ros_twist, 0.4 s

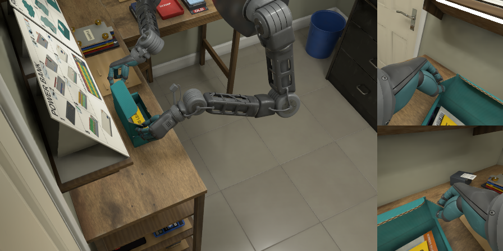R 549 21 916, 44 47 -77, 74 -67 1, 0, tips 15 41 124, 23 55 126, 6 53 124, -10 41 59. L 541 250 919, 59 -57 -57, -71 -70 -2, 0, tips 16 -40 124, 21 -54 125, 4 -52 125, -13 -49 122. Base. Camera 773 1122 2110, -26 -54 -80, -90 43 0

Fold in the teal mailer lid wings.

right_twist: {linear: {x: -0.021, y: 0.036, z: 0.001}, angular: {x: 0.00, y: -0.01, z: -0.32}}
right_gripper: {position: 0.000}
right_thumb: {thumb_x: -0.004, thumb_y: -0.039, thumb_z: 0.013}
right_index: {index_x: 0.004, index_y: 0.028, index_z: 0.011}
right_middle: {middle_x: 0.001, middle_y: 0.022, middle_z: 0.012}
right_ring: {ring_x: 0.000, ring_y: -0.003, ring_z: 0.004}
left_twist: {linear: {x: -0.021, y: -0.036, z: 0.000}, angular: {x: 0.01, y: 0.01, z: 0.33}}
left_gripper: {position: 0.001}
left_thumb: {thumb_x: -0.006, thumb_y: 0.037, thumb_z: 0.014}
left_index: {index_x: 0.001, index_y: -0.027, index_z: 0.008}
left_middle: {middle_x: -0.002, middle_y: -0.017, middle_z: 0.009}
left_ring: {ring_x: 0.000, ring_y: -0.003, ring_z: 0.000}
cmd_vel: {linear: {x: 0.000, y: 0.000}, angular: {z: 0.000}}
